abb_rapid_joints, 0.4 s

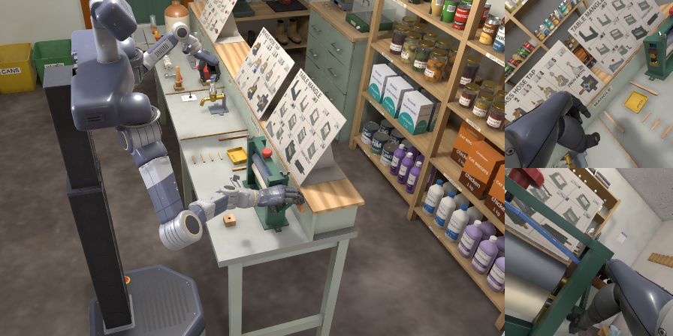R joints 70 49 -123 93 -50 -48 112, 556 -220 138, 64 -1 -77, 76 -11 64, 92, tips 17 -10 124, 21 95 126, 4 100 125, -13 101 122, -27 94 107. L joints 86 60 -54 98 73 -90 -19, 429 439 322, 0 -1 -100, -97 26 0, 19, tips 16 -24 125, 14 -72 125, 6 -43 74, -10 -41 66, -21 -39 60. Torso joints 693. Base. Camera 48 -1355 1243, 25 75 -61, 96 -29 2
T_ROB_R: MoveAbsJ [69.7,48.6,-123.0,92.6,-49.6,-48.1,112.0], vmax, fine, tool0;
T_ROB_R: g_MoveTo 92.2;
T_ROB_R: Set_thumb [17.2,-10.0,123.8];
T_ROB_R: Set_index [20.6,94.6,125.7];
T_ROB_R: Set_middle [3.9,99.8,125.4];
T_ROB_R: Set_ring [-12.8,101.3,121.6];
T_ROB_R: Set_little [-27.3,93.9,107.2];
T_ROB_L: MoveAbsJ [86.3,59.8,-54.4,97.6,72.6,-89.8,-19.1], vmax, fine, tool0;
T_ROB_L: g_MoveTo 18.9;
T_ROB_L: Set_thumb [15.6,-23.9,124.9];
T_ROB_L: Set_index [14.1,-72.2,124.8];
T_ROB_L: Set_middle [6.2,-43.5,74.2];
T_ROB_L: Set_ring [-9.9,-40.6,66.1];
T_ROB_L: Set_little [-21.1,-39.4,59.9];
Set_torso [692.9];
Set_base [0.0,0.0,0.0];

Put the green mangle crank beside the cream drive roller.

T_ROB_R: MoveAbsJ [69.7,48.7,-122.9,92.4,-49.7,-48.0,112.0], vmax, fine, tool0;
T_ROB_R: g_MoveTo 94.9;
T_ROB_R: Set_thumb [18.5,-11.5,123.7];
T_ROB_R: Set_index [20.8,96.0,126.1];
T_ROB_R: Set_middle [3.9,101.1,125.6];
T_ROB_R: Set_ring [-12.9,102.4,121.6];
T_ROB_R: Set_little [-27.3,95.9,107.2];
T_ROB_L: Set_thumb [15.6,-23.8,124.9];
T_ROB_L: Set_index [13.2,-71.1,124.6];
T_ROB_L: Set_middle [6.1,-43.7,74.5];
T_ROB_L: Set_little [-21.7,-39.5,59.5];
Set_base [-0.2,-0.1,0.0];
